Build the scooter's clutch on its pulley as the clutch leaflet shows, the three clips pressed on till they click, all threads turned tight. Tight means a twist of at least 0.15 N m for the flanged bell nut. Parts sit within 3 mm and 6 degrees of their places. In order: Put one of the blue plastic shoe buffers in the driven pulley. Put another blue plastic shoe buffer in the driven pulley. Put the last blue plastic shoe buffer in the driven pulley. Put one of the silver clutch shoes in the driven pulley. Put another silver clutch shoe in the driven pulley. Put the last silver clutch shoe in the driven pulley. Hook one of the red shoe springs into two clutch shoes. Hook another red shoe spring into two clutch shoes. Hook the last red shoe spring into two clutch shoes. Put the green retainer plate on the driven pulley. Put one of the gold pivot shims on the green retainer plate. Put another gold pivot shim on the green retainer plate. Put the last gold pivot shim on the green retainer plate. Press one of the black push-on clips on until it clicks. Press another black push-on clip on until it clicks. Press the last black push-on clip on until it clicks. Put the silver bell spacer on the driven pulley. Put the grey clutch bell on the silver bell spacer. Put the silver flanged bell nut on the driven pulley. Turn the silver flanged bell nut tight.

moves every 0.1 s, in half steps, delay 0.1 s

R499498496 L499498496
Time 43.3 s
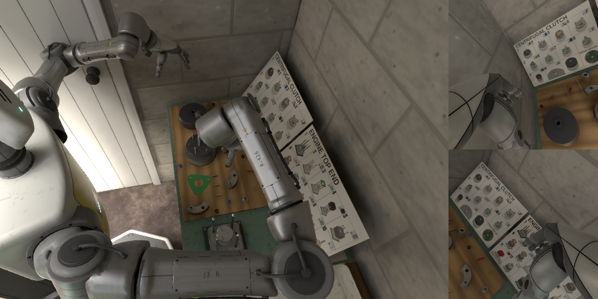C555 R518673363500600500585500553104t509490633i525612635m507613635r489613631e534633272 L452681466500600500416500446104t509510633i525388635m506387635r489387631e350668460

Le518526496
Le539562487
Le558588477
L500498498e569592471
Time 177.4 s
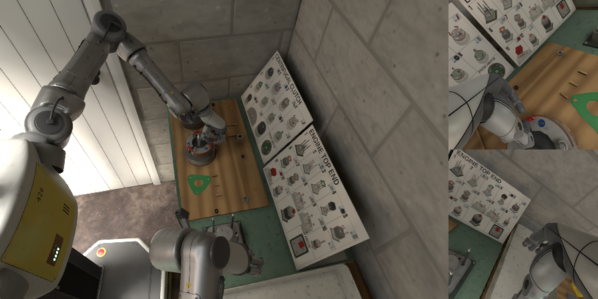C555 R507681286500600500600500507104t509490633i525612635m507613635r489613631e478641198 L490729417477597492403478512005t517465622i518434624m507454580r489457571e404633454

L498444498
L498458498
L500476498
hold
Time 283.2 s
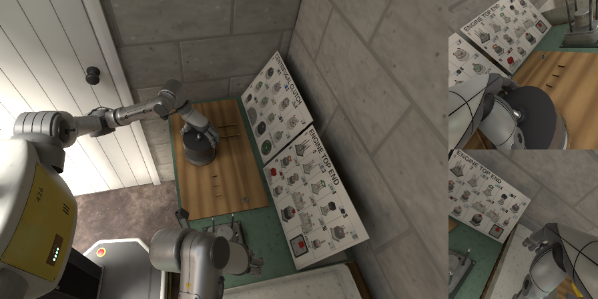C555 R507681286500600500600500507104t509490633i525612635m507613635r489613631e478641198 L476732419494600494405496531104t508516629i525375626m507373626r489377626e377718428

Li500499500m500499500r500499500
Li500499499m500499499r500499499
Lt500499500i500499499m500499499r500499499
Lt500501500i500499498m500498498r500499499
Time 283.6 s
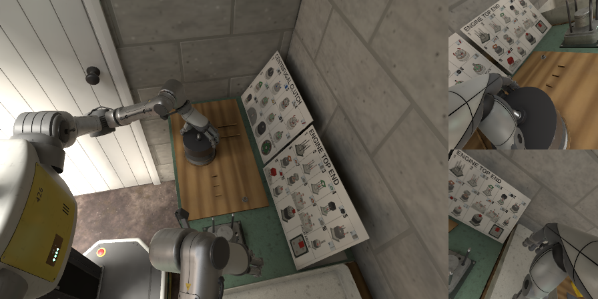C555 R507681286500600500600500507104t509490633i525612635m507613635r489613631e478641198 L476732419494600494405496531104t508519628i525373625m507372625r489375625e377718428

Lt499506498i500494495m500495496r500495496
Lt499512492i500490492m500492493r500492493
Lt499512491i500492494m500494495r500491493
Li500496498m500498498r500494495
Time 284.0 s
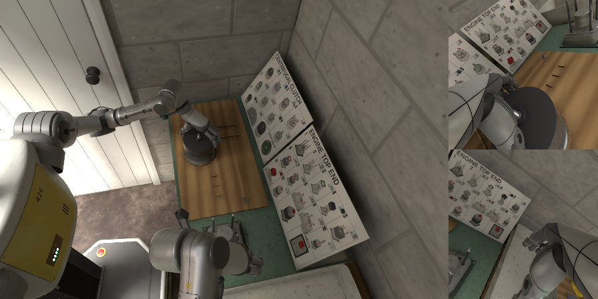C555 R507681286500600500600500507104t509490633i525612635m507613635r489613631e478641198 L476732419494600494405496531104t507528624i525365618m507365619r488368618e377718428

Li500500501
Li500502502m500501501
L498486498
L498464498
L500450498
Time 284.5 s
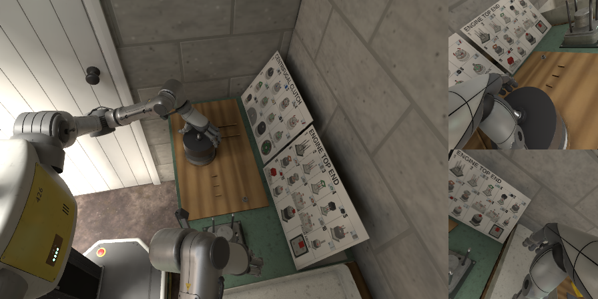C555 R507681286500600500600500507104t509490633i525612635m507613635r489613631e478641198 L476731419494600494405496531104t506532619i525366619m507365620r488365616e378717429

L500450498
L498464498
L498482498
L498494498
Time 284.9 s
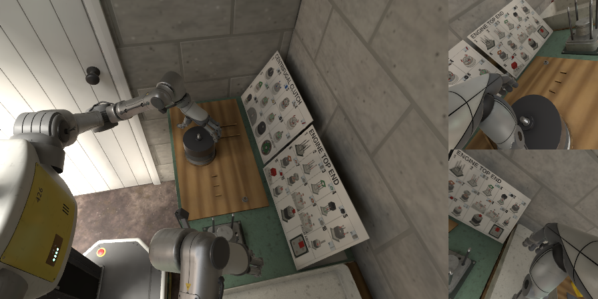C555 R507681286500600500600500507104t509490633i525612635m507613635r489613631e478641198 L476722419494600494405496531104t506532619i525366619m507365620r488365616e380714432

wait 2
Lt500501500i499501501m500501501
Lt500496504i496506506m499521505r500509504
Lt501489509i494513511m498558498r498547507
Lt502483511i493519512m499575478r499582483
